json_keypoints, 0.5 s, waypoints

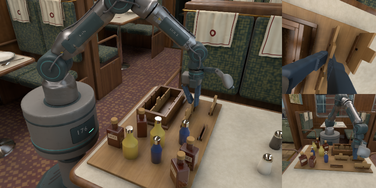R 557 348 47, 7 1 -100, 98 16 7, 5. Base. Camera 901 -526 619, -52 69 -50, 80 60 -1
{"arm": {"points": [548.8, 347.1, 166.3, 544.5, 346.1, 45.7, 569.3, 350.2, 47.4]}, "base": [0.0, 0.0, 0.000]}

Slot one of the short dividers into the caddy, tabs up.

{"arm": {"points": [549.3, 347.2, 185.6, 546.9, 346.8, 65.2, 566.6, 350.3, 66.5]}, "base": [0.0, 0.3, 0.000]}
